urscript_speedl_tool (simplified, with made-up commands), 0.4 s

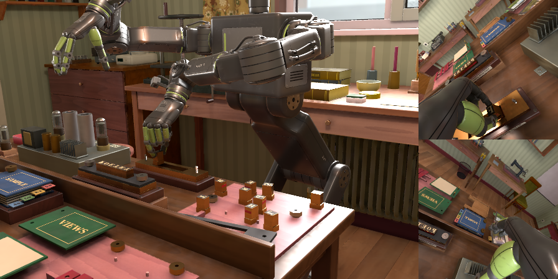R -315 86 1076, 0 100 0, -74 0 -67, 96, tips 15 -12 123, 21 106 124, 4 106 125, -13 107 122, -28 104 102. L -145 311 1081, -1 100 0, 62 1 79, 8, tips 15 -31 124, 16 -63 125, 7 -45 62, -10 -42 56, -22 -42 51. Base. Camera 375, -1 25 97, 100 3 0

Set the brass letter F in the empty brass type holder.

right: speedl(in_tool([0.000, 0.000, 0.000, 0.00, 0.00, 0.00]), a=5)
right: rq_move(0)
right: set_thumb([0.000, 0.000, 0.000])
right: set_index([0.000, 0.000, 0.000])
right: set_middle([0.000, 0.000, 0.000])
right: set_ring([0.000, 0.000, 0.000])
right: set_little([0.000, 0.000, 0.000])
left: speedl(in_tool([0.001, -0.001, 0.025, 0.00, 0.00, 0.00]), a=5)
left: rq_move(255)
left: set_thumb([0.000, 0.000, 0.000])
left: set_index([0.000, 0.000, 0.000])
left: set_middle([0.000, 0.000, 0.000])
left: set_ring([0.000, 0.000, 0.000])
left: set_little([0.000, 0.000, 0.000])
set_base([0.000, 0.000, 0.000])
